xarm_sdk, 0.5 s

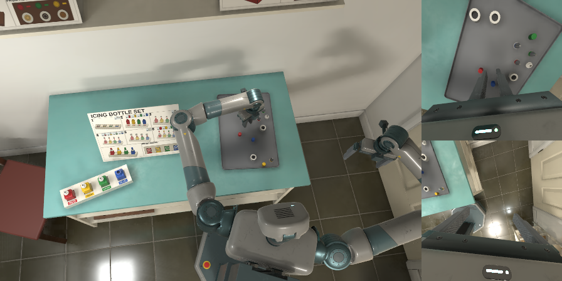R 481 -320 320, 0 0 -100, 0 -100 0, 128. L 626 188 89, -1 0 -100, 78 -63 -1, 27. Base. Camera -121 212 1659, 36 8 -93, 27 -96 2
right.set_servo_cartesian([480.7, -320.2, 319.6, 179.9, 0.1, 0.0])
right.set_gripper_position(850)
left.set_servo_cartesian([625.9, 188.0, 88.8, -179.3, 0.4, 51.3])
left.set_gripper_position(179)
base.move(0.0, 0.0, 0.0)

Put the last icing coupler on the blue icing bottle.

right.set_servo_cartesian([480.7, -321.1, 319.3, 180.0, 0.1, 0.0])
left.set_servo_cartesian([722.1, 95.9, 69.6, -180.0, 0.0, 51.2])
base.move(-0.2, 0.1, 0.0)
